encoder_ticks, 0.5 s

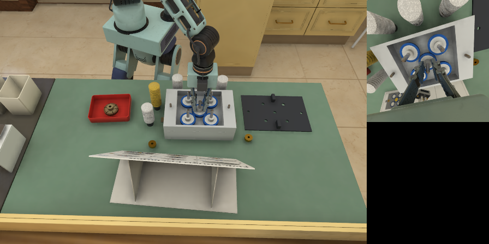R joints -36 34 30 108 -28 43 62, 281 413 100, 6 2 -100, -35 93 0, 23. Torso joints 348. Camera 838 583 858, -51 -22 -83, -39 92 0
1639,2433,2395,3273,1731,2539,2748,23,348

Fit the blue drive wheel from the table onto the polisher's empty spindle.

1639,2433,2395,3273,1732,2540,2747,35,348
